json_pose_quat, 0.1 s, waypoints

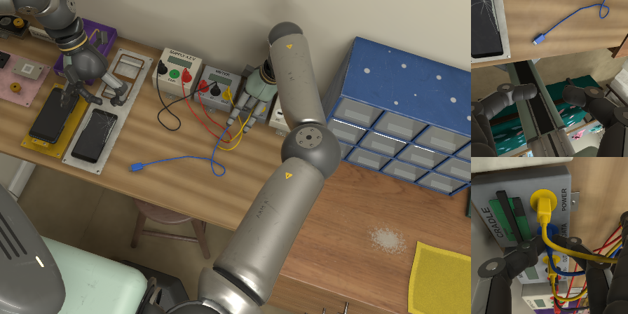R 683 -167 58, -1 26 -97, -100 2 2, 2, tips 0 -11 143, 23 83 143, 0 8 146, -23 87 142. L 477 110 209, -26 -41 -87, 5 -91 41, 26, tips 0 23 129, 23 -103 129, 0 -21 131, -23 -102 129. Base. Camera 76 -232 1126, 38 4 -92, 31 -95 9
{"right": {"position": [0.683, -0.167, 0.058], "rotation": [0.087, -0.694, 0.708, 0.098], "gripper": 0.002, "thumb": [0.000, -0.011, 0.143], "index": [0.023, 0.083, 0.143], "middle": [0.000, 0.008, 0.146], "ring": [-0.023, 0.087, 0.142]}, "left": {"position": [0.477, 0.110, 0.209], "rotation": [0.213, 0.968, -0.004, -0.134], "gripper": 0.026, "thumb": [0.000, 0.023, 0.129], "index": [0.023, -0.103, 0.129], "middle": [0.000, -0.021, 0.131], "ring": [-0.023, -0.102, 0.129]}, "base": [0.000, 0.000, 0.000]}

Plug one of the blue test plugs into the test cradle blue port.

{"right": {"position": [0.682, -0.168, 0.050], "rotation": [0.085, -0.694, 0.708, 0.098], "gripper": 0.000, "thumb": [0.000, 0.012, 0.130], "middle": [0.000, -0.029, 0.120], "ring": [-0.023, 0.090, 0.139]}, "left": {"position": [0.477, 0.110, 0.208], "rotation": [0.216, 0.967, 0.000, -0.136], "middle": [0.000, -0.022, 0.131], "ring": [-0.023, -0.101, 0.130]}}
